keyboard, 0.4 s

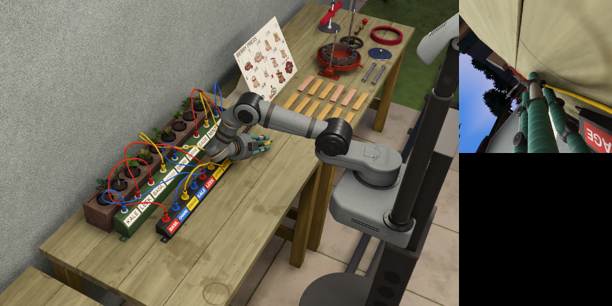R 186 1395 1674, 63 41 65, -29 91 -29, 26. Base. Camera 1417, 2 66 76, 100 -3 0

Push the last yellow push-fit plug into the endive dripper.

> f2 x20
